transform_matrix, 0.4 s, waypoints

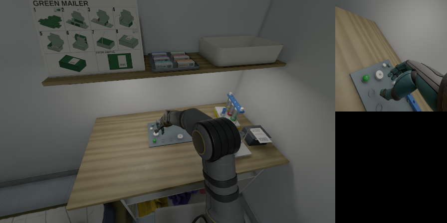R 555 137 116, -1 0 -100, 93 37 -1, 35, tips 13 15 104, 18 63 105, 3 63 105. Base. Camera 24 150 710, 76 -8 -64, -10 -99 0
matrix: -0.372 0.928 -0.005 0.555 0.928 0.372 -0.002 0.137 0.000 -0.006 -1.000 0.116; gripper: 0.035; thumb: 0.013 0.015 0.104; index: 0.018 0.063 0.105; middle: 0.003 0.063 0.105
base: 0.000 0.000 0.000

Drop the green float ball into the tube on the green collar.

matrix: -0.498 0.867 -0.005 0.555 0.867 0.498 -0.001 0.183 0.002 -0.005 -1.000 0.060; thumb: 0.013 0.016 0.104; middle: 0.003 0.064 0.105
